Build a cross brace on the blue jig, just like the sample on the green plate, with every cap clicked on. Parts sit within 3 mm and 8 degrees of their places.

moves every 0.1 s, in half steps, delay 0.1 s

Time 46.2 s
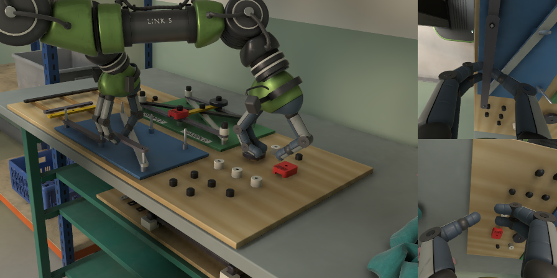C521 R527578434500600500415500553021t500480629i512519631m488519630e427518429 L454587478495600495573506568010t500514644i512487646m488487646e363514498

L497510500
L497510500
L497510500
L497510500
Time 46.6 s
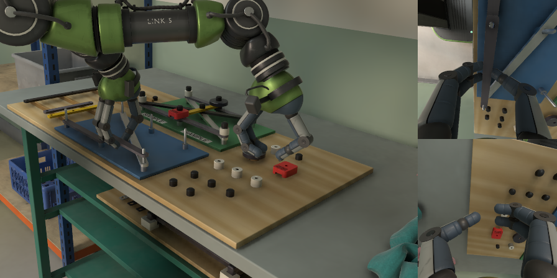C521 R527578434500600500415499553021t500480629i512519631m488519630e427518429 L454590478496600496574506567010t500514644i512487646m488487646e364514498

L497512500
L497512500
L497510500
L496508501
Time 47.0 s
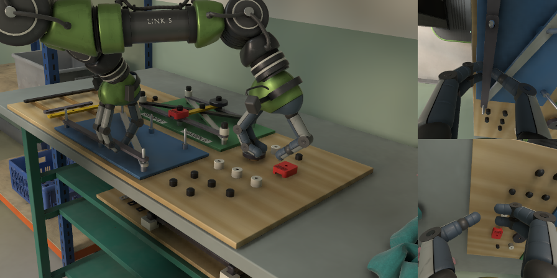C521 R527578434500600500415500553021t500480629i512519631m488519630e427518429 L454592478496600496574506567010t500514644i512487646m488487646e364514497

hold
hold
hold
Rt500499501m500500501
Rt500493507i500506506m500506507
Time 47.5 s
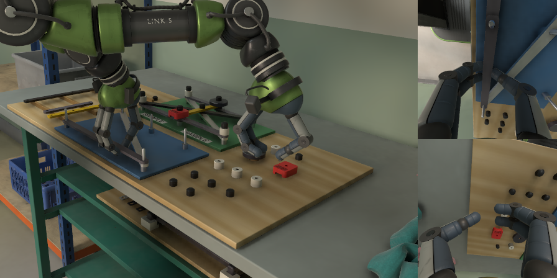C521 R527578434500600500415500553021t500480629i512519631m488519630e427518429 L454593478496600496574506567010t500514644i512487646m488487646e364514497

Rt500476516i500523515m500523515
Rt500457516i500542516m500542516
Rt500457509i500546508m500546508
Ri500532501m500532501
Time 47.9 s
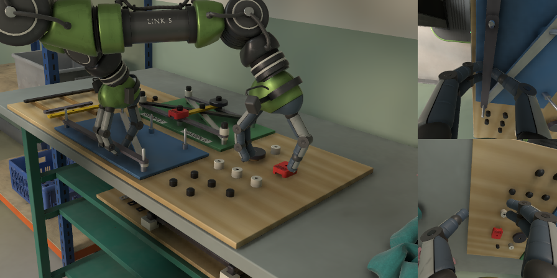C521 R527578434500600500415499553067t500457645i512541646m488541646e427518429 L454593478496600496574506567010t500514644i512487646m488487646e364514497

Rt500486498i500516498m500516498
Rt500493498
Rt500496499
Rt500503500i500496500m500496500 Lt500485494i500515493m500516493
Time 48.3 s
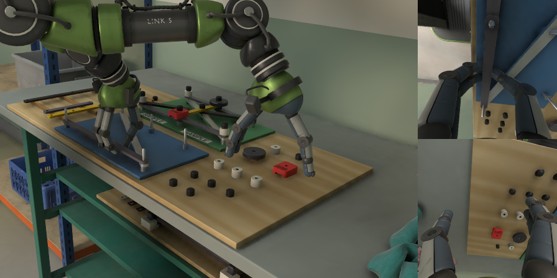C521 R527578434500600500415499553126t500426646i512573647m488574647e427518429 L454593478496600496574506567010t500514644i512487646m488487646e364514497

Rt500512500i500488500m500488500 Lt500495498i500505498m500505498
Rt500512500i500488500m500488500 Lt500501500i500499500m500499500
Rt500511500i500489500m500489500 Lt500502500i500498500m500498500
Rt500511500i500489500m500489500 Lt500502500i500497500m500497500
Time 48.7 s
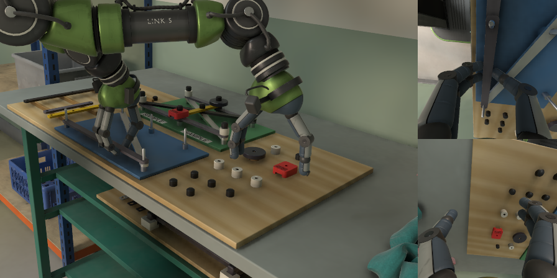C521 R527578434500600500415499553107t500437646i512561647m488562647e427518429 L454593478496600496574506567013t500516645i512485646m488486647e364514497

Rt500511500i500489500m500489500
Rt500511500i500489500m500489500
Rt500511500i500489500m500489500 Li500499500m500498500
Rt500511500i500489500m500489500 Lt500501500i500499500
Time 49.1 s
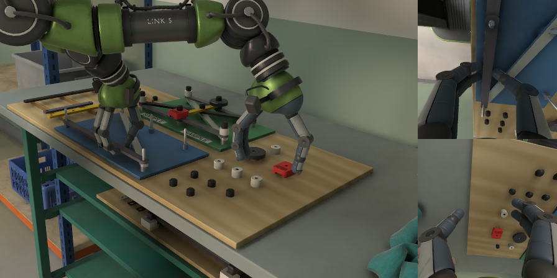C521 R527578434500600500415499553081t500450646i512549647m488549647e427518429 L454593478496600496574506567017t500517645i512483646m488483647e364514497

Rt500511500i500489500m500489500 Lt500502500i500499500
Rt500511500i500488500m500488500 Li500499500
Rt500512500i500488500m500488500
Rt500512500i500488500m500488500 Lt500501501
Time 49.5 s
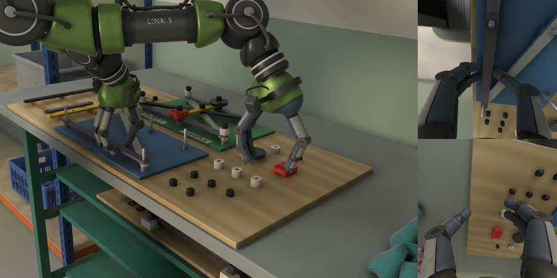C521 R527578434500600500415499553058t500462646i512537647m488538647e427518429 L454593478496600496574506567020t500519645i512482646m488482647e364514497

Ri500492500
Rt500508498i500494499m500494499
Rt500504500i500496500
Rt500507498i500495499m500495499
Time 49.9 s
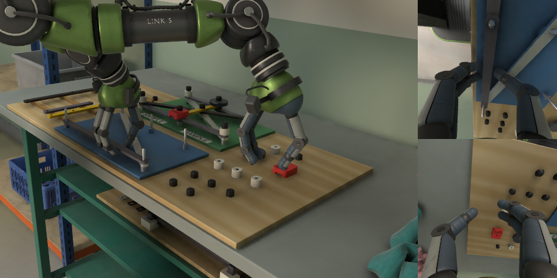C521 R527578434500600500415499553035t500474646i512526647m488526647e427518429 L454593478496600496574506567021t500520646i512482646m488482647e364514497

Rt500513496i500490497m500490497
R497500503t500501500i500498500m500499500 L497496500
R497506511499498499500t500496502i500501501m500501501 L499486501
R496514524499494499500 L497472506500498500500
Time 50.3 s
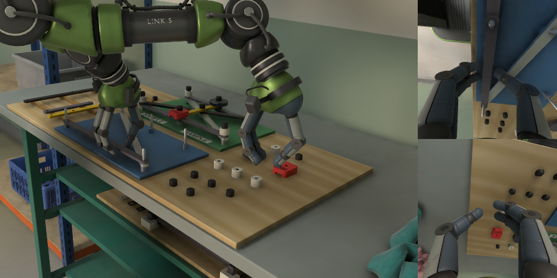C521 R527578434500600500415499553018t500484643i512518645m488519645e427518429 L454593478496600496574506567021t500520646i512482646m488482647e364514497

R495524542500488500500m500501501 L493458527500490500500
R492532560500482500500 L489450551500480500500
R492538568501480499500 L484452585500466500500
R491540569501480499500 L480462612501456499500
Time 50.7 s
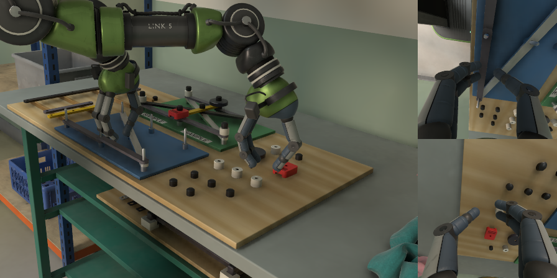C521 R527582441500600500412500548027t500478646i512521647m488522647e427518430 L453586482496600496570506571021t500520646i512482646m488482647e362515499

R492532557501482499500 L476474630501450499500
R493522541500488500500 L475484638503446500500
R496512521500494500500 L476490639503444500500
L476494642503444500500
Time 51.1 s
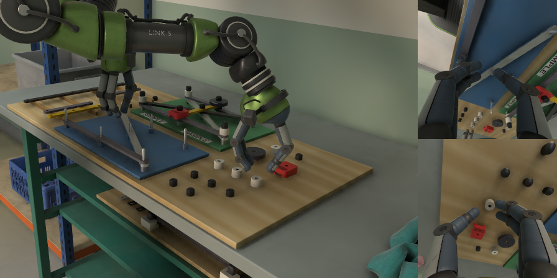C521 R526589452500600500407500537027t500477646i512521647m488522647e428517432 L449581508499600495542505591021t500520646i512482646m488482647e357517504

L476496642506446500500
R497498500 L476498642506446500500
L476498642506446500500
L476500642503444500500
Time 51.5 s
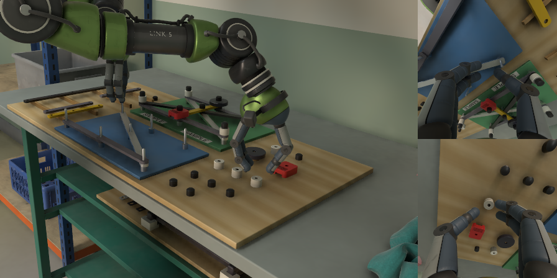C521 R526590452500600500407500537027t500477646i512521647m488522647e428517432 L446580530500600496513504599021t500520646i512482646m488482647e357517509

L476500642503444500500
L476498642504444501500
L476498642504446501500
L475498640504446501500
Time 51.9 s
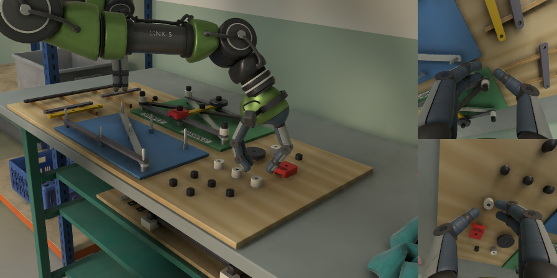C521 R526590453500600500407500537027t500477646i512521647m488522647e428517432 L441580560501600498473502596021t500520646i512482646m488482647e363515516

L476502639504446501500
L478508632503448503500
L480518615503456503500
L484528591501464501500
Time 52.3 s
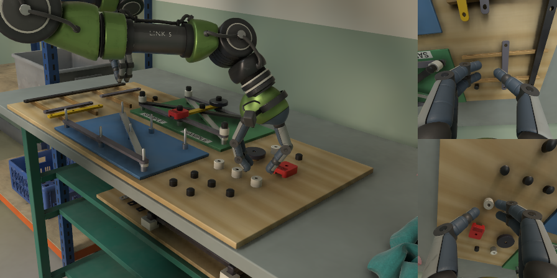C521 R526589452500600500407500537027t500477646i512521647m488522647e428517432 L437582585500600499443501582021t500520646i512482646m488482647e372510527

L488534555503478500500
L493534527503488500500
L496522507
hold
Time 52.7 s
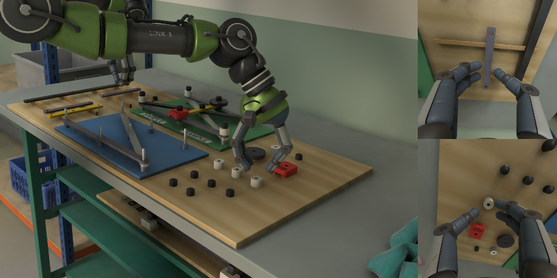C521 R526589453500600500407500537027t500477646i512521647m488522647e428517432 L436588595500600500432500574021t500520646i512482646m488482647e379504536

hold
hold
hold
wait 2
R497506500
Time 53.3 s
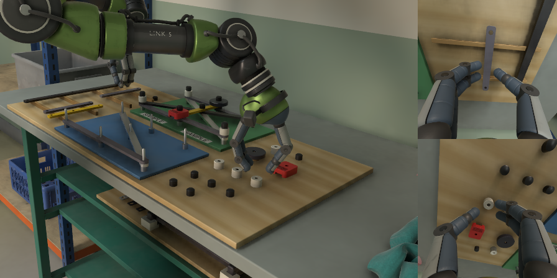C521 R526589453500600500407500537027t500477646i512521647m488522647e428517432 L436589595500600501432499574021t500520646i512482646m488482647e380503536

R497516500501498499500
R497526500
R499530499
R499528499
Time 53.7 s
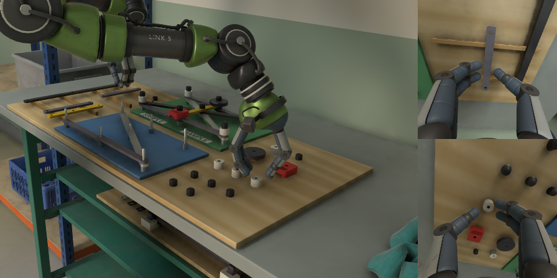C521 R525593453500600500407500536027t500477646i512521647m488522647e428517432 L436589595500600501432499574021t500520646i512482646m488482647e380503536

R499522499
R497512500
hold
hold
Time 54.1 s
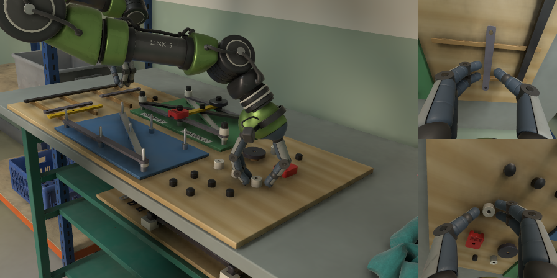C521 R526597453500600500407500536027t500477646i512521647m488522647e430517433 L436589595500600501432499574021t500520646i512482646m488482647e380503536

hold
Rt500506500i500495500m500495500
hold
Rt500506500i500495500m500495500
Rt500506500i500495500m500495500
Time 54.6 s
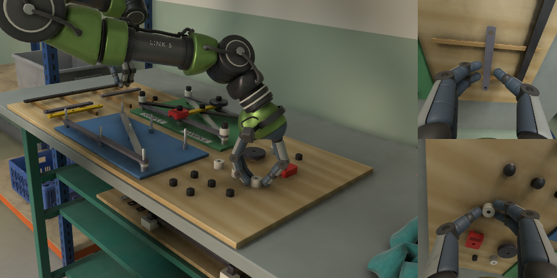C521 R525597453500600500407500536018t500482646i512518647m488518647e430517433 L436589595500600501432499574021t500520646i512482646m488482647e380503536

Rt500506500i500495500m500495500
Rt500501500i500495500m500495500
Rt500504498i500497499m500498499
Rt500509496i500494497m500494497
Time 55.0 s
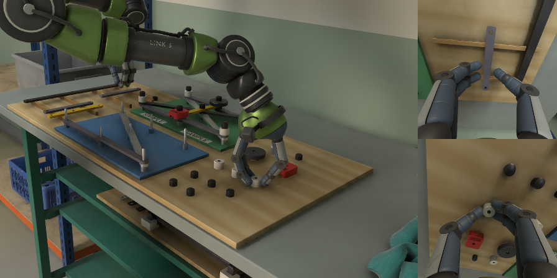C521 R525597453500600500407500536013t500485646i512515647m488515647e430517433 L436589595500600501432499574021t500520646i512482646m488482647e380503536

Rt500514494i500492496m500492496
Rt500514494i500490496m500490496
R499490499
R497474500t500512495
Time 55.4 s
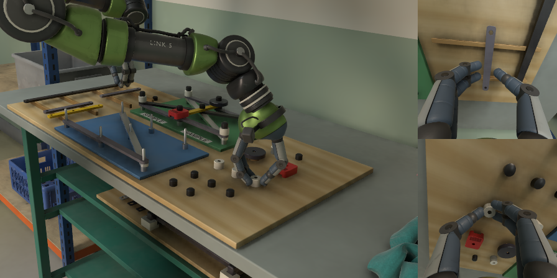C521 R525597453500600500407500536010t500487645i512515647m488515646e430517433 L436589595500600501432499574021t500520646i512482646m488482647e380503536

R487454502500498500500
R470434505
R439426511499494501500
R403432517500490503500
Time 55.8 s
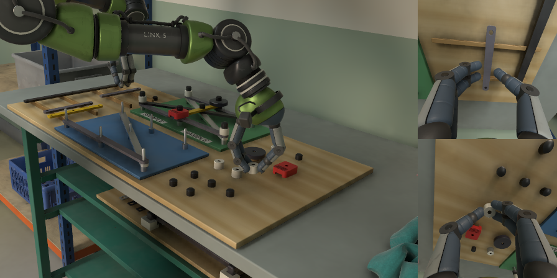C521 R523588453501600500406500535010t500487645i512514647m488515646e426518432 L436589595500600501432499574021t500520646i512482646m488482647e380503536

R372450523501486504500
R355470523501486504500
R350486525501484504500
R349496526501484504500
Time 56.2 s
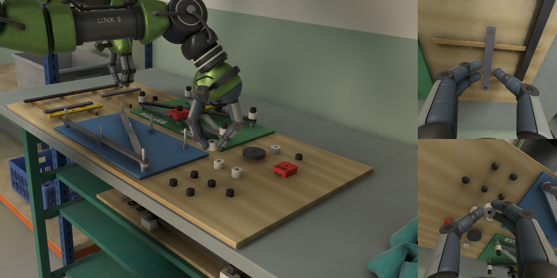C521 R500580457499600501404499527010t500487645i512514647m488515646e408519425 L436589595500600501432499574021t500520646i512482646m488482647e380503536

R359500525501486504500
R376502521501488504500
R403508517501490504500
R434514511501492504500
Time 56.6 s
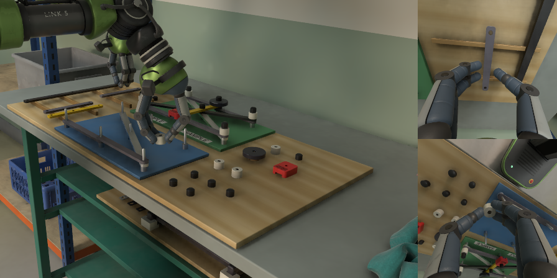C521 R476579461497600501402497519010t500487645i512515647m488515646e393516413 L436589595500600501432499574021t500520646i512482646m488482647e380503536

R462514505
hold
R494504500
hold
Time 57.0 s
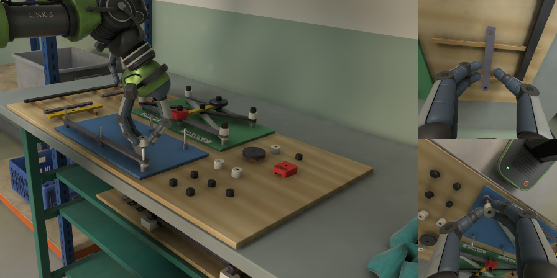C521 R469582462496600501401496516010t500487645i512515647m488515646e390515408 L436589595500600501432499574021t500520646i512482646m488482647e380503537

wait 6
R499500499
Rt500511496i500489496
hold
hold
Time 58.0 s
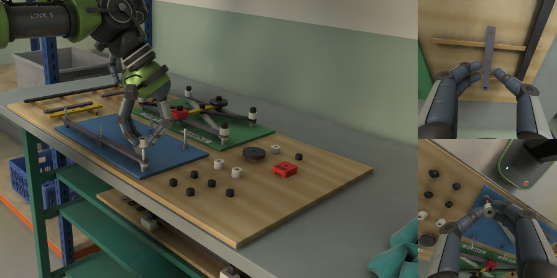C521 R469582463496600501401495516010t500487645i512514647m488515646e390515408 L436589595500600501432499574021t500520646i512482646m488482647e380503536

R500500497 L499502499
R500502494 L499506499
R501504493 L497508500
R500506494 L497510500499500499500
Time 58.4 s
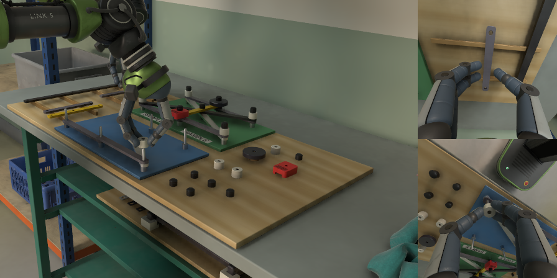C521 R470582462496600501401496516010t500487645i512514646m488515646e390515408 L436589595500600501432499574021t500520646i512482646m488482647e380503537

R500506497 L497510500
L499510499
R500502500 L499510499
L499512499
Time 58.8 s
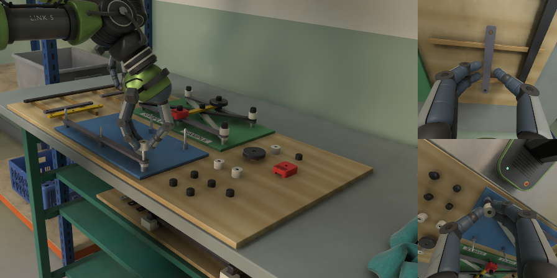C521 R470583462496600501401495516010t500487645i512514646m488515646e390515408 L436591595500600500432500574021t500520646i512482646m488482647e381502537

R499502501 L499510499
L499510499
R497500500 L499510499
R496500499 L497510500
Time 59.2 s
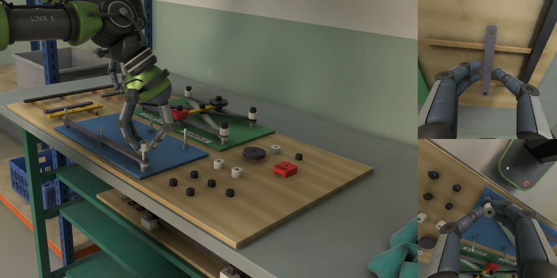C521 R470584462496600501401495516010t500487645i512514646m488515646e390515408 L436593595500600500432500574021t500520646i512482646m488482647e383501538

R497502497 L497510500
R499504499 L497510500
R499506499 L499506499
R499508499 L499502499
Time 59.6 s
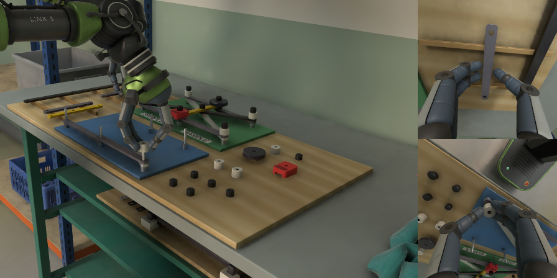C521 R470584462496600501401495516010t500487645i512514646m488515646e390515408 L436596595500600500432500574021t500520646i512482646m488482647e384500539

R499510499
R499510499
R499510499
R499510499
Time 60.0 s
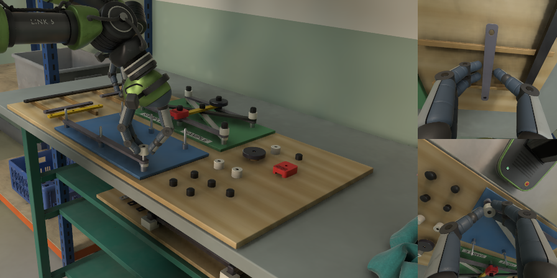C521 R470586462496600501401495516010t500487645i512514646m488515646e390515408 L436596595500600500432500574021t500520646i512482646m488482647e384499540

R499510499
R500510500
R500510500
R499508499
